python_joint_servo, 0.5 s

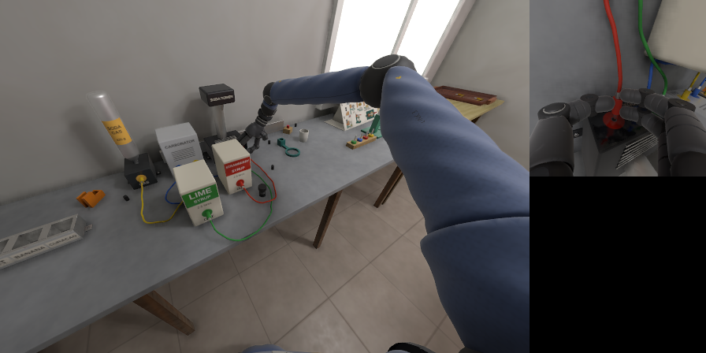R joints 104 16 -120 65 -44 46 32, 965 40 45, -11 52 -85, -52 69 50, 7, tips 0 -16 159, 15 12 159, -15 14 161. Torso joints 562. Base. Head -5 40. Camera 143 -10 567, 76 -6 -65, -8 -100 0
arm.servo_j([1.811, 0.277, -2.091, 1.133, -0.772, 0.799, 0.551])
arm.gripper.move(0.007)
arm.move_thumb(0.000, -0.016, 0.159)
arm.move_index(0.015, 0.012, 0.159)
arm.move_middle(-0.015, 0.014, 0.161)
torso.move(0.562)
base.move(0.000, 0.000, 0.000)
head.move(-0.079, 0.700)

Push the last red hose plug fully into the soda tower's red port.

arm.servo_j([1.799, 0.236, -2.105, 1.061, -0.774, 0.838, 0.534])
arm.gripper.move(0.001)
arm.move_thumb(0.000, -0.001, 0.149)
arm.move_index(0.015, 0.003, 0.154)
arm.move_middle(-0.015, -0.001, 0.153)
base.move(0.000, 0.000, -0.001)
